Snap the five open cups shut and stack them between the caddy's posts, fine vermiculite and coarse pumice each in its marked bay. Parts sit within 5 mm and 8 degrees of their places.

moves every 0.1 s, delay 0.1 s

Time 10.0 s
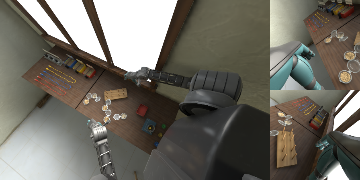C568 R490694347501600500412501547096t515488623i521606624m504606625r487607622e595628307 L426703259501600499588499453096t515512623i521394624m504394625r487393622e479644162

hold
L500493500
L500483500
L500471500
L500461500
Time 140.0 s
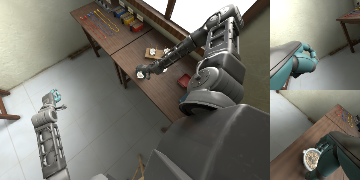C569 R513689358500600500425500567058t516512625i521584626m504585625r487612620e589571349 L372662298489595530561530427000t533422595i529390622m506460564r490462559e434620185

Rt500501500i500496500m500496500
Rt500501500i500496500
Ri499496500m500497500
Rt500499500i499496500m500497500
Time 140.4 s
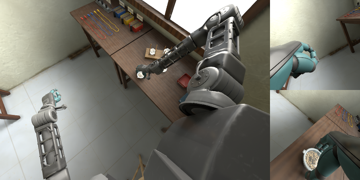C569 R513689358500600500425500567054t516512625i521581626m504581626r487612620e589571349 L372662298489595530561530427000t533422595i529390622m506460564r490462559e434620185

Rm500497500
R500498500m500497500
R500491500t500502500i500499500m500497500
R500484500m500497500
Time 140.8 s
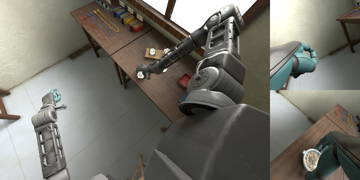C569 R513688358500600500425500567053t516510625i521578626m504577626r487612620e589571349 L372662298489595530561530427000t533422595i529390622m506460564r490462559e434620185

R500479501
R500480500
R500488500
R501496500
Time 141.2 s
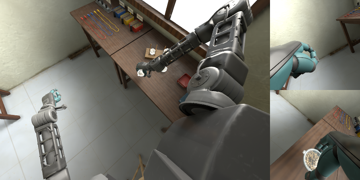C569 R513680358499600500426500567051t516511625i521579626m504575626r487612620e591565348 L372662298489595530561530427000t533422595i529390622m506460564r490462559e434620185

hold
hold
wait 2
R504496503500506500500
R509491508500512500500
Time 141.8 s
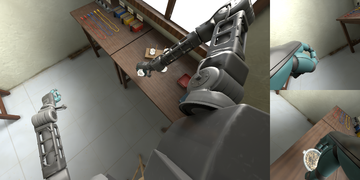C569 R513680358499600500426500567051t516511625i521579626m504575626r487612620e592564348 L372662298489595530561530427000t533422595i529390622m506460564r490462559e434620185

R515486513500519500500
R519484517500524499500
R521484518500526499500
R521485518500526500500
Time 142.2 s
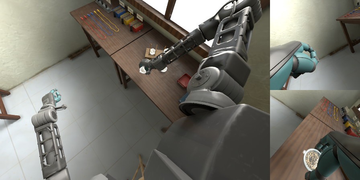C569 R519675363500600500445500583051t516511625i521579626m504575626r487612620e593559347 L372662298489595530561530427000t533422595i529390622m506460564r490462559e434620185

R522487519500527500500
R522488519499527500500
R521489519499527500500
R521489518500527499500
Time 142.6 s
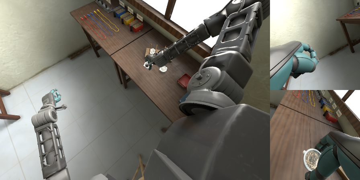C569 R528669370500600500481500598051t516511625i521579626m504575626r487612620e595554345 L372662298489595530561530427000t533422595i529390622m506460564r490462559e434620185

R522490518500527499500
R522490519500526499500
R521491519500526500500
R521491519500527500500
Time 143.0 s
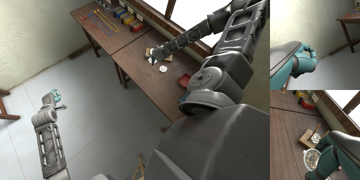C569 R537664378500600500519500598051t516511625i521579626m504575626r487612620e596552344 L372662298489595530561530427000t533422595i529390622m506460564r490462559e434620185

R522492518500527499500
R522492519500527499500
R521492519500527500500
R521493519500526500500
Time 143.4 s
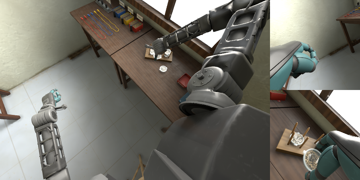C569 R546661386500600500556500583051t516511625i521579626m504575626r487612620e596552343 L372662298489595530561530427000t533422595i529390622m506460564r490462559e434620185

R521494518500526499500
R521494518500527499500
R521494519500527500500
R522495519500527500500
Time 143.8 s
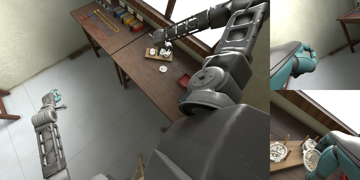C569 R555658393500600500583500555051t516511625i521579626m504575626r487612620e596554344 L372662298489595530561530427000t533422595i529390622m506460564r490462559e434620185

R522496519500526500500
R521497518500526499500
R521499518500526499500
R520501518500526500500
